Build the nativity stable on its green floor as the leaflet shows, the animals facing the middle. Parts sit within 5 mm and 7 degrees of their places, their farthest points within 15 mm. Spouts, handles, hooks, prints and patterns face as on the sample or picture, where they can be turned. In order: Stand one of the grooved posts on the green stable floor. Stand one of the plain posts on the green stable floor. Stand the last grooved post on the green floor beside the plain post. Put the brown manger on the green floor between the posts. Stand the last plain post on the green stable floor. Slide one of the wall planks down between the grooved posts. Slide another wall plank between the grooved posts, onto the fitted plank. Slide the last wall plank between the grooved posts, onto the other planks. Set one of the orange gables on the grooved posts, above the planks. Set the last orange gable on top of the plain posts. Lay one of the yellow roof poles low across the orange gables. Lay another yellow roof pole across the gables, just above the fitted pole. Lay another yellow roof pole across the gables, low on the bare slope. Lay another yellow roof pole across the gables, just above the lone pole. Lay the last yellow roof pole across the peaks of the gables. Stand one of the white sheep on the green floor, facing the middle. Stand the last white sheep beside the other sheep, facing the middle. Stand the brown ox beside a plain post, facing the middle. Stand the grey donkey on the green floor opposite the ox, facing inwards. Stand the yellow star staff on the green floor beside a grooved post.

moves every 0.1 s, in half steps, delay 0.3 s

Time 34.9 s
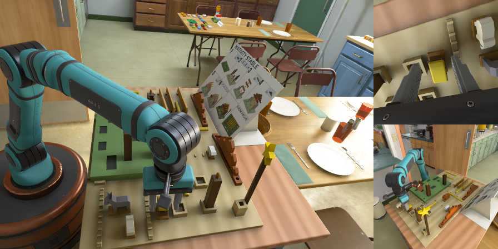C537 R503638344500600500401500484048

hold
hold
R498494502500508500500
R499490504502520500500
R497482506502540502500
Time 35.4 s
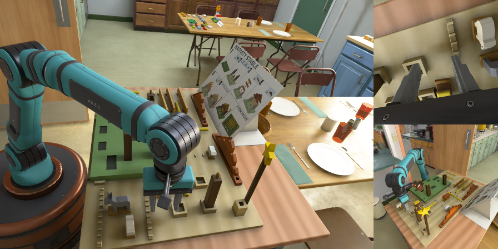C537 R503638344500600500401500484048

R495474511504560501500
R496464513504582501500
R494456515506598501500
R494452515506608503500
R494452515507614505500
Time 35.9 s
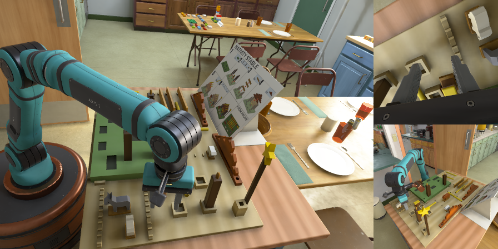C537 R503635345499600502400499510048

R494454515507616507500
R494458517507616507500
R494462515507616507500
R494466515505616509500
R494470515506616511500
